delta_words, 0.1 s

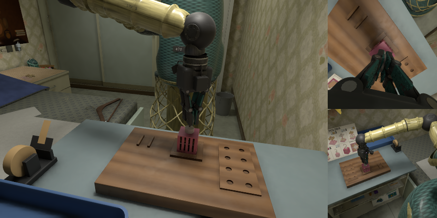R 83 261 528, 0 100 0, 95 0 32, 4. Camera 417, 1 41 91, 100 -2 0

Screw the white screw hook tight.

R right 0 cw 25 close 4
